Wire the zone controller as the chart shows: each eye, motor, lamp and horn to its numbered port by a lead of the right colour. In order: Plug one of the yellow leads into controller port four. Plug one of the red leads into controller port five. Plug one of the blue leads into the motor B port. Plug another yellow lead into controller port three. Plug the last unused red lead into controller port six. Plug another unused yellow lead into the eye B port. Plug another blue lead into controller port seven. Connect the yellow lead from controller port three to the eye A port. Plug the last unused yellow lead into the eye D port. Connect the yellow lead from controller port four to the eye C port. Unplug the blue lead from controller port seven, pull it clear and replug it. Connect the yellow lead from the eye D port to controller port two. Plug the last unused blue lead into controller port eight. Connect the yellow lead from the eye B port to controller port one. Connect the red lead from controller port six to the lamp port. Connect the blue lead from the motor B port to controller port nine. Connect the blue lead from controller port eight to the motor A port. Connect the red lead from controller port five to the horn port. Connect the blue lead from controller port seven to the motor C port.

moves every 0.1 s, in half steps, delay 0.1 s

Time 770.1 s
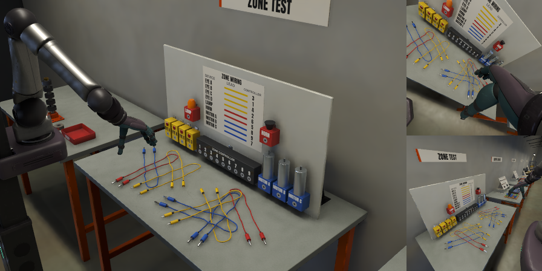C526 R439676584500600500577500563096t515488623i521606624m504606625r487607622l472604602e357571593

hold
Rm500498500
Ri498500500m500481499r500489501l500498501
Ri496500500m500456485r500458494l502476507
Ri495500500m502446462r502437467l506446496
Rm502461457r503451448l507440468
Ri498500500m502484470l505463455
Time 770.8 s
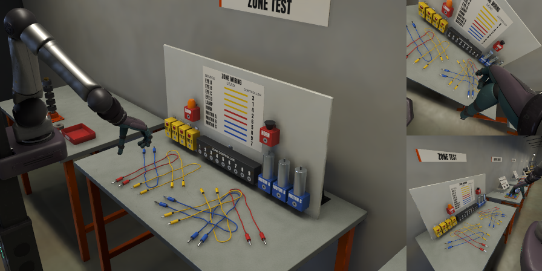C526 R439676584500600500578500563073t515488623i516604624m505547590r489542589l477548596e357571593

Rl501490466
R499500501m500499494
Rm500500496r500500498l500502495
Rr500501496l501501497
R499504504500502503500r500501496
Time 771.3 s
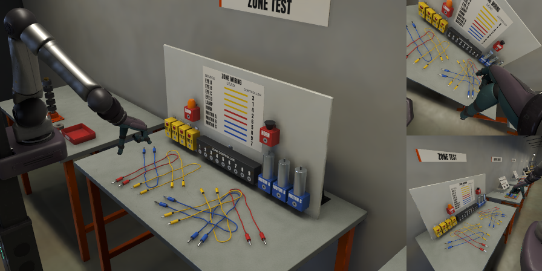C526 R439676584500600500578500563072t515488623i515606624m506544575r490540569l479539561e357571594

R498510509500506506500r500500498l500500499
R498520517499510510500r500500499
R498530523497514513500
R499540531495518517500
R499546540494522519500
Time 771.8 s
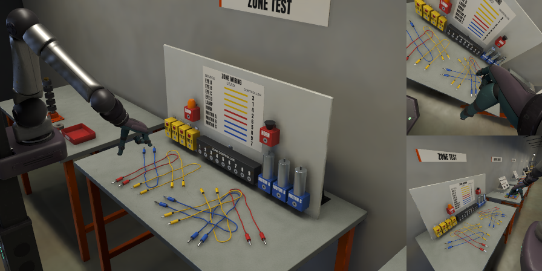C526 R439681587493600499582507557072t515488623i515606624m506544575r490540566l479539560e359571594

R500552548494526519500
R500554554493528517500
R501558559491532516500e531506517
R501558565489532512500e532506521
R503558572489534506500e534506525
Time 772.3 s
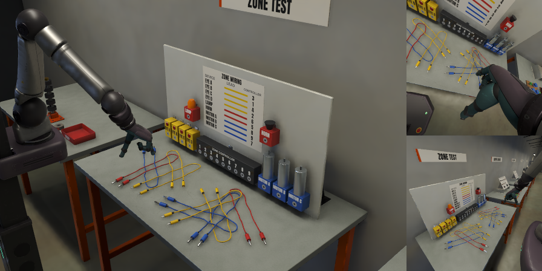C526 R439692598479598497590520538072t515488623i515606624m506544575r490540566l479539560e366573597

R505554579492534500500e537506533
R505550588497532495500e538506539
R504544595501530490500e537508543
R503540602505528486500e534508546
R499534609510524482500
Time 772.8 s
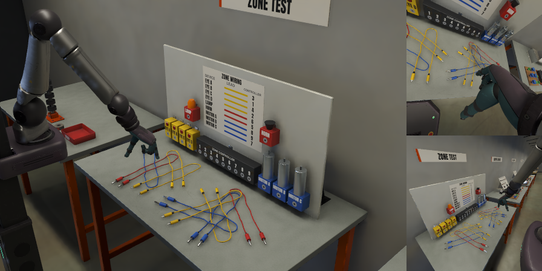C526 R440703617482598499597518517072t515488623i515606624m506544575r490540566l479539560e374574605

R494528615516522482500e529510552
R487522620522518482500e524510554
R482514623527514481500e520508555
R473508623533510484500e516508554
R466504620535506488500e513508552
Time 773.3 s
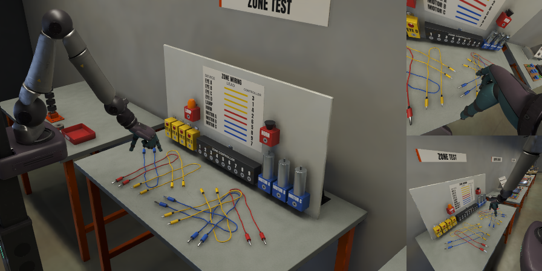C526 R439707642495599516600504506072t515488623i515606624m506544575r490540566l479539560e379576616

R461502610536504492500e511508548
R458498602535502497500e507508544
R457496587534500498500e506508538
R459496573530498500500e503506532
R464496559524498503500e501506525
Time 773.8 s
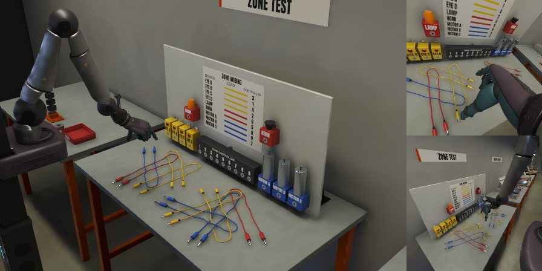C526 R431707664499592539600499505072t515488623i515606624m506544575r490540566l479539560e380578625

R469496544519498503500e501504520
R479496530
R488496513507500501500
hold
hold
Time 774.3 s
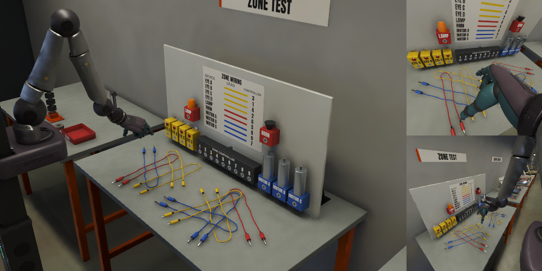C526 R427706671497588547600500506072t515488623i515606624m506544575r490540566l479539560e380578628

hold
hold
hold
R497498497
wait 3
B500498500
B502492500
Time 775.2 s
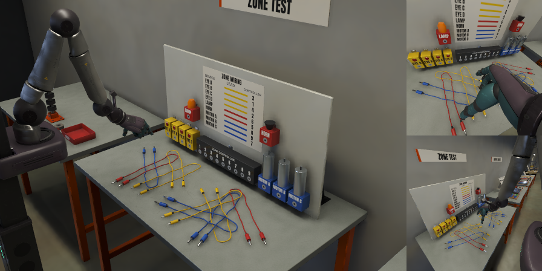C526 R426706671497588547600500506072t515488623i515606624m506544575r490540566l479539560e380578628

R498500496 B504483501
B507472501
B509462501
B511453501
B512446502
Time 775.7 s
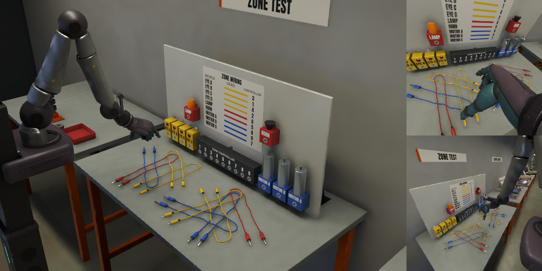C526 R439706660497588547600500506072t515488623i515606624m506544575r490540566l479539560e394578617

B513441502
B514437502
B515435502
B516435502
B515436502
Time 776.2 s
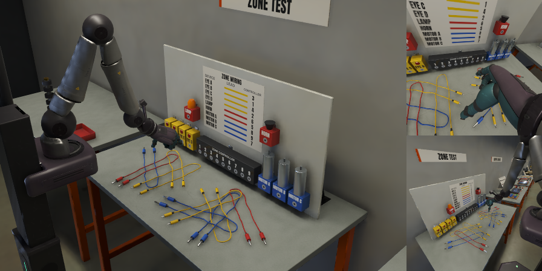C526 R467706640497588547600500507072t515488623i515606624m506544575r490540566l479539560e421578597

R499498499 B514439502
B513443502
B512450502
B510457502
B508466501
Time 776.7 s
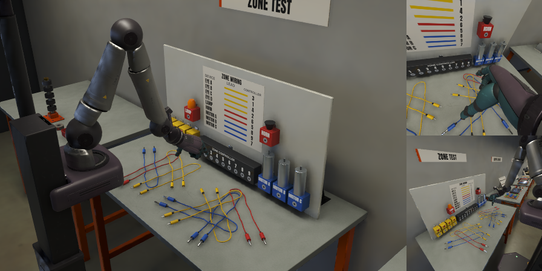C526 R491706622496588547600500508072t515488623i515606624m506544575r490540566l479539560e445578579

B505476501
B503486501
hold
hold
hold
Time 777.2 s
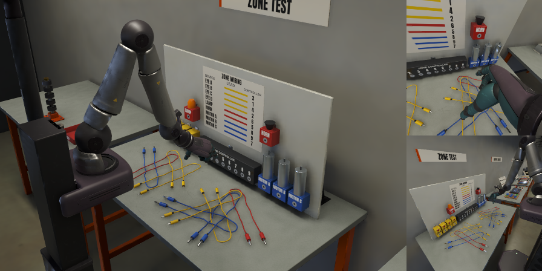C526 R496706618496588547600500508072t515488623i515606624m506544575r490540566l479539560e450578575

hold
hold
hold
hold
hold
R499502499
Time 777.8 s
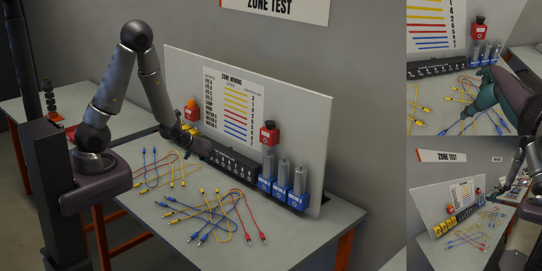C526 R496706619496588547600500508072t515488623i515606624m506544575r490540566l479539560e450578575

R499512499e500512500
R499528499e500528500
R499546499e501546501
R499560499e509558505
R500562497e509560505
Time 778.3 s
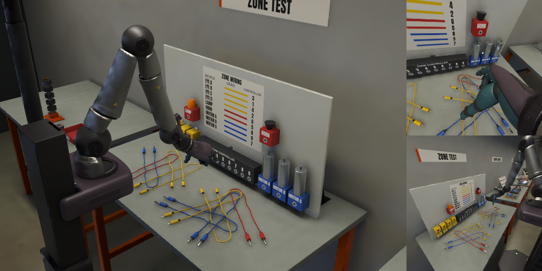C526 R496715619496588547600500508072t515488623i515606624m506544575r490540566l479539560e451585575

R500560497e507558504
R500554497e503556500
R497552497e500554500
R497550497e499552499
R497548497e496550499
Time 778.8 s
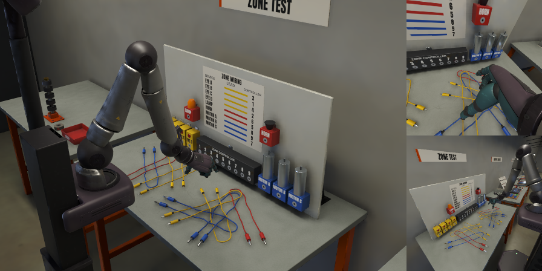C526 R496725619496588547600500508072t515488623i515606624m506544575r490540566l479539560e452596576

R499540499e488546495
R500526497e485532492
hold
hold
R499500499
